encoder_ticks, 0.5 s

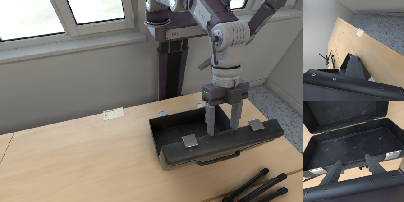R joints -3 70 35 -3 48 6, 707 -157 341, 43 -1 -90, 2 100 0, 70. L joints 8 65 133 99 66 -99, 321 -16 277, 13 -90 -42, -24 39 -89, 0. Torso joints 832. Camera 885 -412 736, -65 13 -74, 24 97 -4
2009,2849,2451,2019,2599,2113,70,2136,2791,3561,3171,2803,917,0,832

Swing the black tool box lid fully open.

2008,2847,2487,2006,2508,2124,63,2136,2792,3561,3171,2804,915,0,832
